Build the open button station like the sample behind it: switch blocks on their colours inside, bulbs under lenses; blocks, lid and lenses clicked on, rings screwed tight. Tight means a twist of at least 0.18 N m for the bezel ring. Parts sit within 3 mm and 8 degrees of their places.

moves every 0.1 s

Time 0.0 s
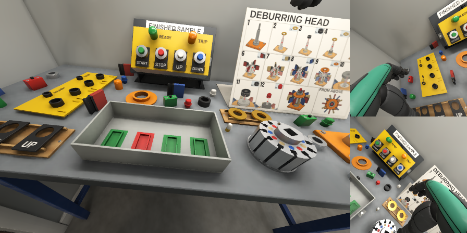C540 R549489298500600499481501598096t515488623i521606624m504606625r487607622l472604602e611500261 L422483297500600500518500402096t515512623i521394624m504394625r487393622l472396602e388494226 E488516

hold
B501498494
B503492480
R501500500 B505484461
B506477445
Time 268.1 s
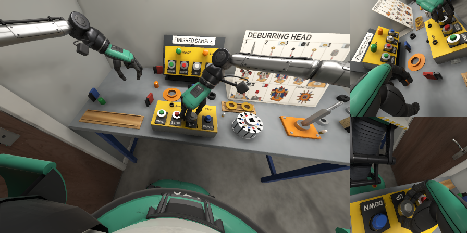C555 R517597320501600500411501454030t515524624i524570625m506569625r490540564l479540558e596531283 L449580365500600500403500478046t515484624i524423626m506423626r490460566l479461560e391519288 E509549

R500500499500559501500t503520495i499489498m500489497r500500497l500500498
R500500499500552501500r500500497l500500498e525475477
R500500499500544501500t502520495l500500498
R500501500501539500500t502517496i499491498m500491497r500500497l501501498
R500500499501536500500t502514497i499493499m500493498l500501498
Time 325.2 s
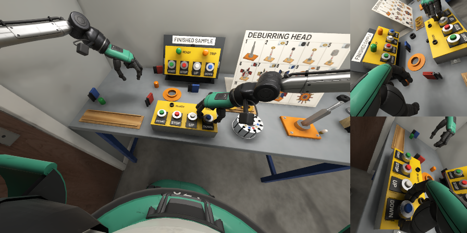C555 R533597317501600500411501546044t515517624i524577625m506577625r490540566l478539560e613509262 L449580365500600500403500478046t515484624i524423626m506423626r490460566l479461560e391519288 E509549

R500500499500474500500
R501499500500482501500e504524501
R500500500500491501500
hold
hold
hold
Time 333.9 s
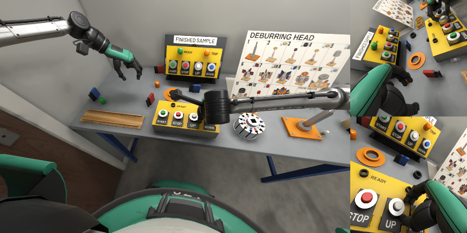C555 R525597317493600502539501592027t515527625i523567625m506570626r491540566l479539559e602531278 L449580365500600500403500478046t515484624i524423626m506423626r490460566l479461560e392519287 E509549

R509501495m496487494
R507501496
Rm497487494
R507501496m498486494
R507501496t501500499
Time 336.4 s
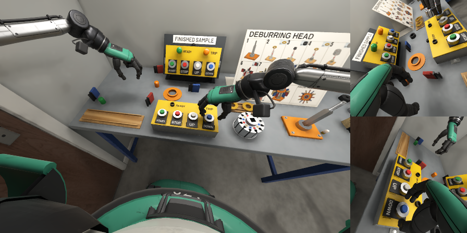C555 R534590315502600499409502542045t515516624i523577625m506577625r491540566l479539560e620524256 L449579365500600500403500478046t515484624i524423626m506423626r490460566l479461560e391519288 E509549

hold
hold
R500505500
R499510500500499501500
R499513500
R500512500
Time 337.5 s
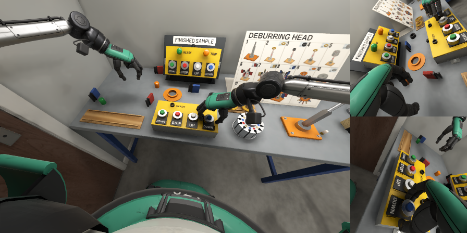C555 R534597316501600499409501541045t515516624i523577625m506577625r491540566l479539560e619526257 L449580365500600500403500478046t515484624i524423626m506423626r490460566l479461560e391519288 E509549

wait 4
R501500500
hold
hold
hold
R500500500500501500500t500505500i500495500m500495500
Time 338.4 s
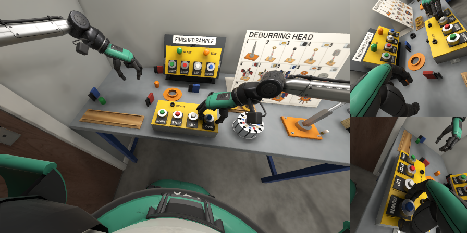C555 R534597316501600499409501541045t515517624i523577625m506577625r491540566l479539560e619525257 L449580365500600500403500478046t515484624i524423626m506423626r490460566l479461560e391519288 E509549

R499499500500502500500t500510500i500490500m500490500
R500499500501504500500t500508499i500497499m500496499r499501499l500500499
R500500500500505500500t501517496i499494498m500491497r500500498l500500498
R501500500500509500500t502527491i499489497m499486494r500500497l501500497
R501499500500513500500t503529490i499487497m499483494r500500497
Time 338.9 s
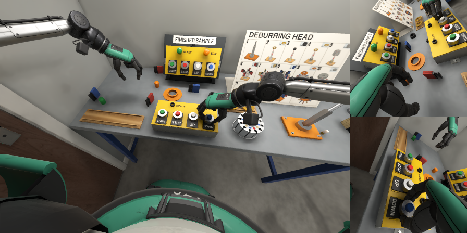C555 R534597316500600499413501550032t514526623i523570624m507577625r490540563l479539558e619525257 L449580365500600500403500478046t515484624i524423626m506423626r490460566l479461560e391519288 E509549

R501499500500516500500t504531489i499485497m499479493r500500497l501501497
R501499501500518499500m498477493r500500497
R502500501500519499500t508531488i498486496m497476492r500500497l500500498
R503500501500518499500t510531488r500500497l500500498
R503500502500512499500t513531488l500500498
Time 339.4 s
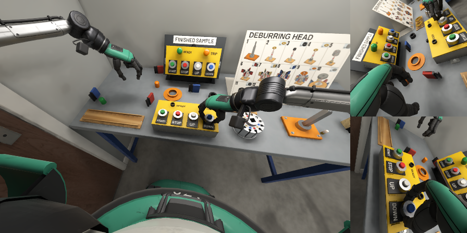C555 R533597315500600499429500571031t507527623i524568624m510578626r491540559l479539554e620525256 L449580365500600500403500478046t515484624i524423626m506423626r490460566l479461560e391519288 E509549

R504500503
R504500503500503499500t516532488i498488497m496474491r500501498l500501498
Rt517532488
hold
R504500503t517532487m495474490r499501499l500501499
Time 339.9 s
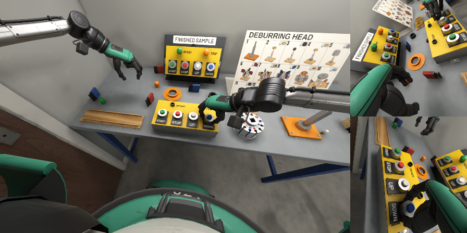C555 R533597315500600499430500571031t509527623i524568625m511578626r491541557l479541552e620526256 L449580365500600500403500478046t515484624i524423626m506423626r490460566l479461560e391519288 E509549

hold
Rt514526491i498490497m495477492
Rt504510498i499496499m497491498r501500500
Rt498500500i500501500m500501500l500499500
Rt498499500
Rt499498500i500501500m500502500
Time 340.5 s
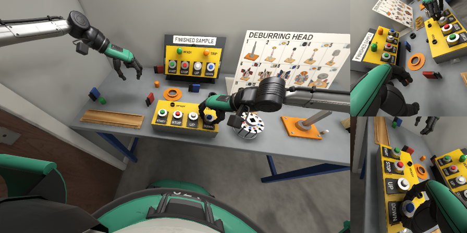C555 R533597316500600499431501572035t510525624i524571625m511580626r491541557l478541551e620525256 L449580365500600500403500478046t515484624i524423626m506423626r490460566l479461560e391519288 E509549

Rt499498500i500501500m500502500
Rt500494500i499504500m500505500r500499501l501500501
Rt503493500i499505500m498504499r499499504
Rt504494501i499505500m497503499l501499505
Rt504497501i500502500m496498499r499500506l500499504
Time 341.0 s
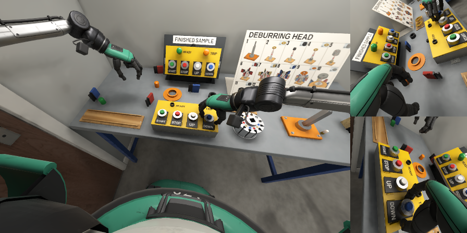C555 R534597316501600499432501573047t512518624i523577625m509584626r490540560l479540553e620525256 L449580365500600500403500478046t515484624i524423626m506423626r490460566l479461560e391519288 E509549

R500498499m497496500
R500490500500501500500t502500500m498495500r500500504l500500502
R503480502500502500500m499495500l500500502
R517477511501508500500m500496500r500500502
R534482522500514500500l500500502
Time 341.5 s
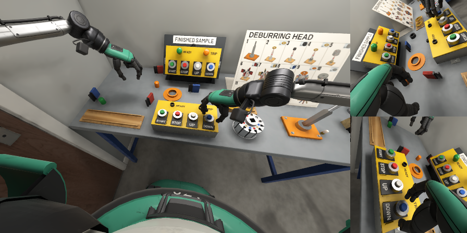C555 R536591317501600500435501576045t515517624i524577625m506578625r490540565l478539558e621524253 L449580365500600500403500478046t515484624i524423626m506423626r490460566l479461560e391519288 E509549

R545494530500519500500r500500501e506498485
R547506531500521500500e504501490
R538519525500519500500l501500501e502505496
R526529517500514500500e500510502
R513527509501508499500
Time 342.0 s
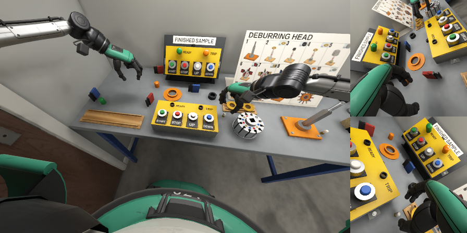C555 R556595330500600499461501592045t515517624i524577625m506577625r490540566l479539559e622525249 L449580365500600500403500478046t515484624i524423626m506423626r490460566l479461560e391519288 E509549

R505522503501504499500
R500512500
R500505499500500500500
hold
R500500500
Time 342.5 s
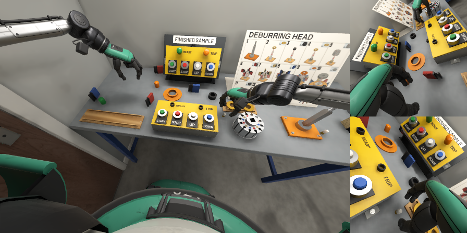C555 R557602331501600500464501593045t515517624i524577625m506577625r490540566l479539559e622527250 L449580365500600500403500478046t515484624i524423626m506423626r490460566l479461560e391519288 E509549

hold
R499504499t500505500i500495500m500495500
R499512498500500501500t500510500i500490500m500490500
R499518497t500507499i500497500m500497499
R500518498t500499500i500499500m500499500
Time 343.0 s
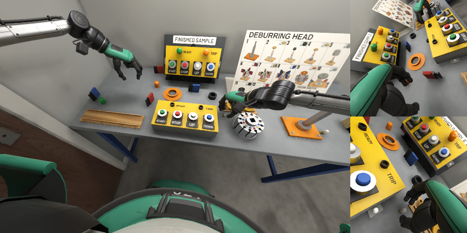C555 R557607330500600499464501593031t515525624i524571625m506570625r490540566l479539559e622529251 L449580365500600500403500478046t515484624i524423626m506423626r490460566l479461560e391519288 E509549

R500513500501499500500t500502500i500497500m500497500
hold
Ri500495500
R500499499t500506499i500497499m500497499
Rt502519495i499490498m499491497r500500498l500500498
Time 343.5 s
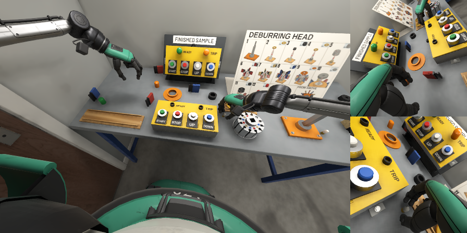C555 R557609330500600500463500593023t515528624i524566625m506566625r490540566l479539559e622530251 L449580365500600500403500478046t515484624i524423626m506423626r490460566l479461560e391519288 E509549

Rt500502500i500498500m500498500r500501500l500499500
Rt500500501i500498501m500497501r500500501l500500501
Rt499495503i501499501m500499502r500500501l500500501
Rt499500501i500497500m500496500
Rt500503500i500495500m500495500
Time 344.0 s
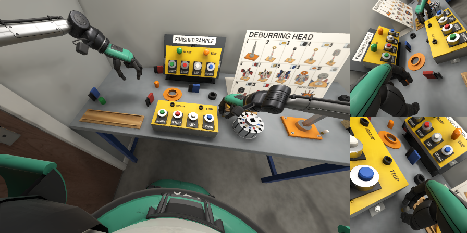C555 R557609330500600500463500593013t515532624i524560625m506560625r490540566l479539560e622530251 L449580365500600500403500478046t515484624i524423626m506423626r490460566l479461560e391519288 E509549

Rt500505500i500495500m500495500
Rm500496500
Rt500504500i500495500m500495500
R500500500t500499500i500495500m500499500
Ri500495500
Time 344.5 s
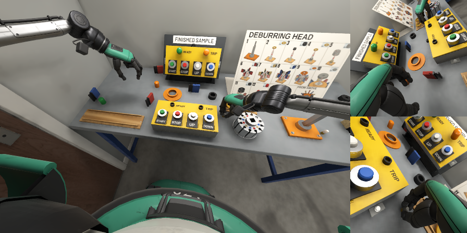C555 R557609330500600500463500593005t515534625i524554626m506556626r490540566l479539559e622530251 L449580365500600500403500478046t515484624i524423626m506423626r490460566l479461560e391519288 E509549

Rt500505498i499499499m500498498
Rt501511497i499499499m500496498r500500498l500500498
R500499500t501512497r500500497
R500490500t501509498i499497499l501500497
R498478500i499496498m500495498r500500497
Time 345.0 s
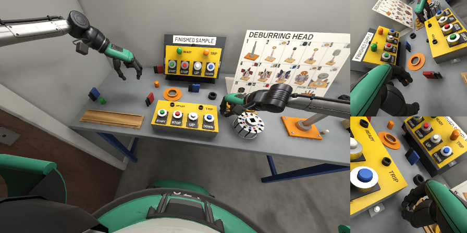C555 R557607330500600500463500593003t516537624i524555626m506556625r490540563l479539557e622530251 L449580365500600500403500478046t515484624i524423626m506423626r490460566l479461560e391519288 E509549

R490464501t500507498r500500497l501501497e499486501
R479456502e496482508
R464457504r500500497l500500498e489482521
R452465505r500500497l500500498e483485532
R444475506499500500500e475485541
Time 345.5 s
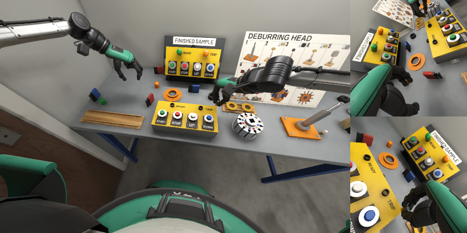C555 R541588332500600500463500593003t516537624i524555625m507556625r490540559l479540553e618523258 L449580365500600500403500478046t515484624i524423626m506423626r490460566l479461560e391518288 E509549

R440484506
R438488507r500501498l500501499
R437494506
R438497506e455496540
R440500507r499502499l500501499e452497536
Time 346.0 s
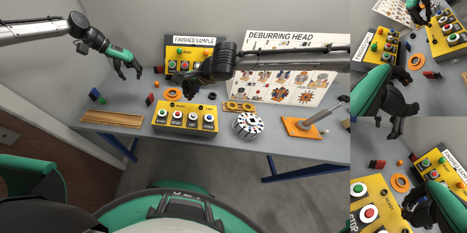C555 R511584336500600500464501593003t516537624i524555625m507556625r491541557l479541552e600519279 L449580365500600500403500478046t515484624i524423626m506423626r490460566l479461560e391519288 E509549

R449507506
R460514504t500510497
R477518502t500511496i499495498m499494497r500501499
R491518501
R499512500t500507498i499497499m499495498
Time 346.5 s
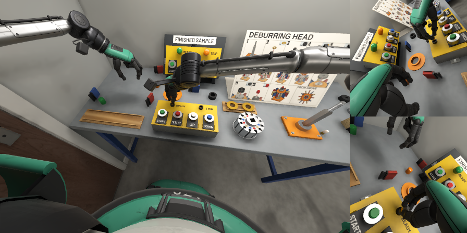C555 R496591338501600500464500593002t515537624i524554625m506555625r490543556l478542551e585522289 L449580365500600500403500478046t515484624i524423626m506423626r490460566l479461560e391519288 E509549

R501505499500501500500
hold
hold
hold
R499503500501500499500
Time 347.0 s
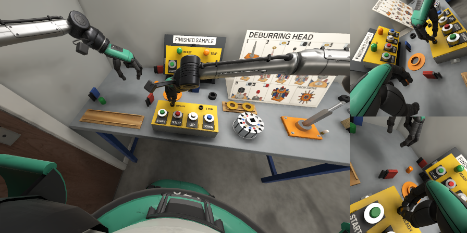C555 R497592337501600500464500593003t515537624i524555625m506555625r490543556l478542551e585523289 L449580365500600500403500478046t515484624i524423626m506423626r490460566l479461560e391519288 E509549

R499506500503500498500
R499508499
R499507500
R500505500
R500502500
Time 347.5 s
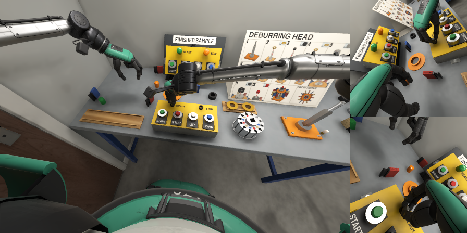C555 R496595338502600502464499593003t515537624i524555625m506555625r490543556l478542551e583525290 L449580365500600500403500478046t515484624i524423626m506423626r490460566l479461560e391519288 E509549

hold
hold
Rt500504499i500498500m500498499
Rt500499500i500499500m500499500
Ri500501500m500501500
Rt500498500i500502500m500502500
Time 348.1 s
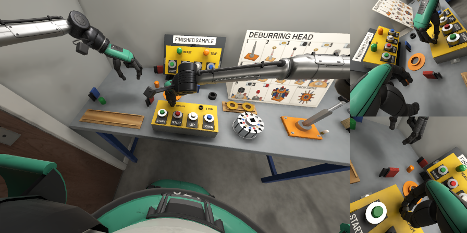C555 R496595338502600502464499593005t515535625i524555625m506556626r490543556l478542551e583525290 L449580365500600500403500478046t515484624i524423626m506423626r490460566l479461560e391519288 E509549

Rt500498500i500503500m500503500
Rt500497500i500504500m500503500
Rt500492500i500509500m500509500r500500503l500499501
Rt500494500r500499504l501497503
Ri500506500r500498507l501498505
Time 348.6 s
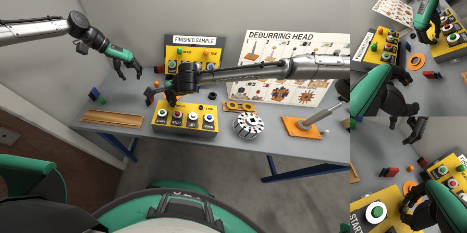C555 R496595338502600502464499593020t515529625i524564625m506564625r490542558l478540552e583525290 L449580365500600500403500478046t515484624i524423626m506423626r490460566l479461560e391519288 E509549

Rl500499503
Rr500501503l500500502
Rr500500502l500500502
R500494500r500500502e501492499
R500484500
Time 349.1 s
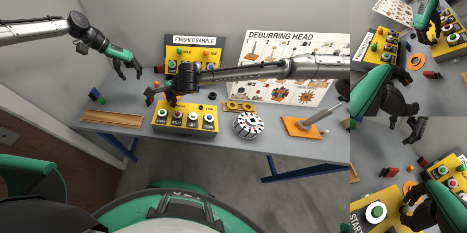C555 R496595338502600502464499593023t515527625i524566625m506566626r490541564l478539557e583524290 L449580365500600500403500478046t515484624i524423626m506423626r490460566l479461560e391519288 E509549

R500473499l500500502
R500465499r500499501
R500464499
R500469500r500499501l501500501
R500480500
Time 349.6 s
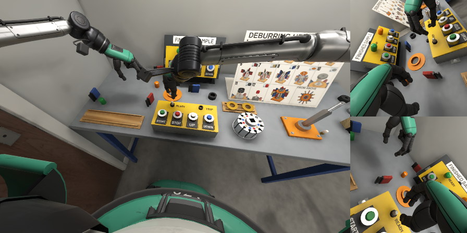C555 R496580338502600502464499593024t515527625i524566625m506566626r490540566l478539559e585517288 L449580365500600500403500478046t515484624i524423626m506423626r490460566l479461560e391519288 E509549

hold
hold
hold
B500500499
B500500489
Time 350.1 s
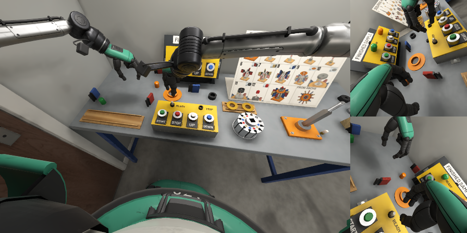C555 R496578338502600502464499593024t515527625i524566625m506566626r490540566l479539559e585516288 L449580365500600500403500478046t515484624i524423626m506423626r490460566l479461560e391519288 E509549

B500500472
B500500454
B500500442
B500500439
B500500444
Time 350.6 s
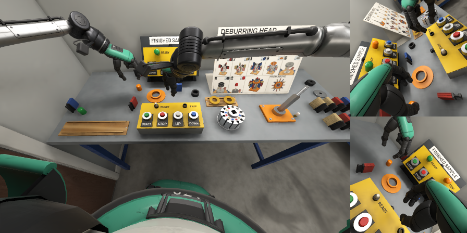C555 R496578338502600502464499593024t515527625i524566625m506566626r490540566l479539559e583516290 L449580365500600500402500478046t515484624i524423626m506423626r490460566l479461560e389519285 E509549

R500499499 B500500458
B500500478
hold
hold
hold
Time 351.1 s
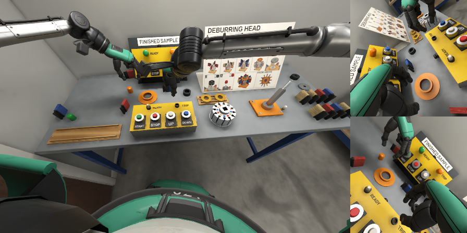C555 R496578338502600502464499593024t515527625i524566625m506566626r490540566l479539559e585516288 L449580365500600500403500478046t515484624i524423626m506423626r490460566l479461560e391519288 E509549

hold
hold
R512500496500501500500
R524500491
R541500486499503500500
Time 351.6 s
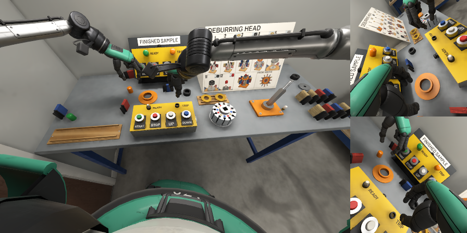C555 R502578335502600502465499594024t515527625i524566625m506566626r490540566l479539559e589517286 L449580365500600500403500478046t515484624i524423626m506423626r490460566l479461560e391519288 E509549

R552499483498504500500e541498472
R559500482498505499500e547498464
R561500481497505499500e545500459
R562500482497506499500
R563499483497507499500
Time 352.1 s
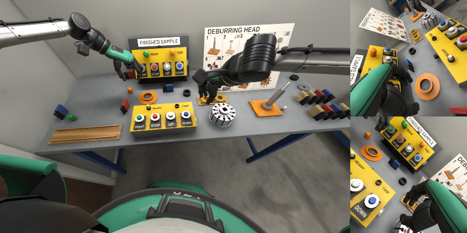C555 R531578327503600499474502597024t515527625i524566625m506566626r490540566l479539559e611518268 L449580365500600500402500478046t515484624i524423626m506423626r490460566l479461560e391519288 E509549

R564501483496507499500
R564501484496507499500
R564500486496507499500
R563500487496508499500
R564500489496508500500
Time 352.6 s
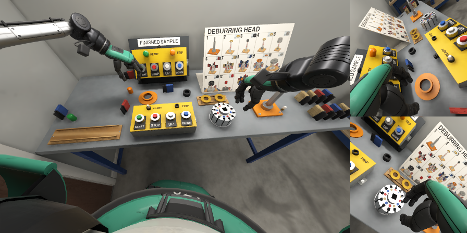C555 R563578319502600492487508599024t515527625i524566625m506566626r490540566l479539559e625524241 L449580365500600500403500478046t515484624i524423626m506423626r490460566l479461560e391519288 E509549

R564500490497508500500
R565500493497508500500
R564500495497508499500
R564502499496508499500
R564503502496508500500
